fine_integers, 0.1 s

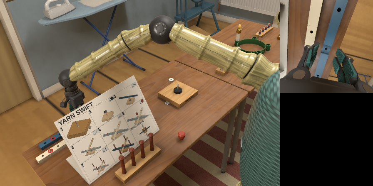R 970 -123 58, 0 1 -100, 87 -49 0, 54. Base. Camera 278 706 959, 30 -73 -61, -94 -32 -9
97014,-12339,5830,-27036,-15865,-49,5385,0,0,0

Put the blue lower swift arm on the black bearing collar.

97002,-12311,5268,-27070,-15889,-38,5385,-1,0,-2
